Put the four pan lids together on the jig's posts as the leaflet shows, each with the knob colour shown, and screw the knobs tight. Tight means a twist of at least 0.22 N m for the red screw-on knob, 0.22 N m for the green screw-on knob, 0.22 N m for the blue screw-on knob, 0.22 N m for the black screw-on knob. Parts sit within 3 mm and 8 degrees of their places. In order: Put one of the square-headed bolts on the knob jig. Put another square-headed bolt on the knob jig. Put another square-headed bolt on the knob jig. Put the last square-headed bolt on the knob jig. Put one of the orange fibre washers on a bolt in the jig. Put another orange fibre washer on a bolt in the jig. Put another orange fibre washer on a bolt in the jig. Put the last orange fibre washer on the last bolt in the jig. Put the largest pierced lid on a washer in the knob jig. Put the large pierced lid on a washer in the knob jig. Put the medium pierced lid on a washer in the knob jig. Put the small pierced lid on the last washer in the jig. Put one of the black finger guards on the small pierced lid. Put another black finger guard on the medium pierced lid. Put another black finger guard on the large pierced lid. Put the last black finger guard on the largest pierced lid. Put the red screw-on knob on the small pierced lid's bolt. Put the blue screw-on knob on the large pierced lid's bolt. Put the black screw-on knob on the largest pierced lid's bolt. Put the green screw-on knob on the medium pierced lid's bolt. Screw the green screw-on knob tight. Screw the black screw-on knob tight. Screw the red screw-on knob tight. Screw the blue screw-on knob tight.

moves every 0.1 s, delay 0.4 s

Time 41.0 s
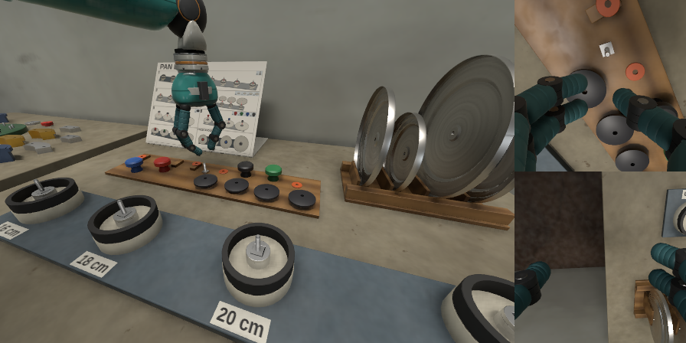C529 R616476238500600500405500531080t500451645i512548647m488548647e623440168 L469541348500600499577501564020t500519646i512482647m488482647e410471305 E518529

hold
L500503500
L500508500
L500516500
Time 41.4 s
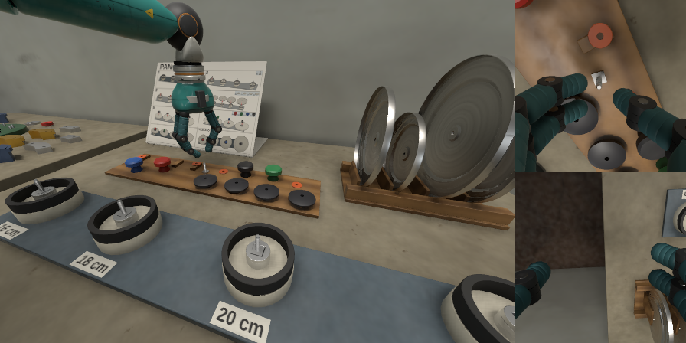C529 R616476238500600500405500531080t500451645i512548647m488548647e623440168 L467544353500600500576500565020t500519646i512482647m488482647e411473305 E518529

L500522500e503507501
L500520500
L500514500
L500507500
hold
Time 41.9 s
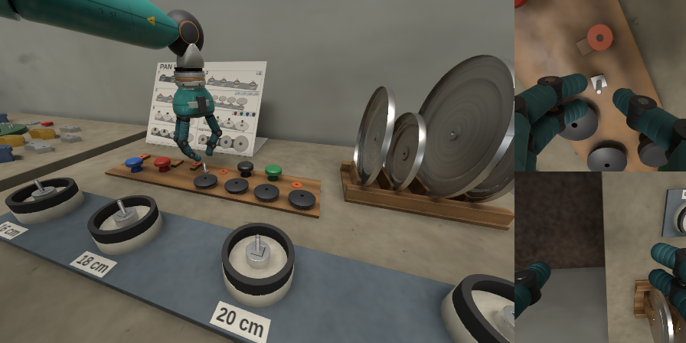C529 R616476238500600500405500531080t500451645i512548647m488548647e623440168 L467548353500600500576500565020t500519646i512482647m488482647e411474305 E518529

hold
Lt500498500i500498500m500501500
Lt500495498m500503499
hold
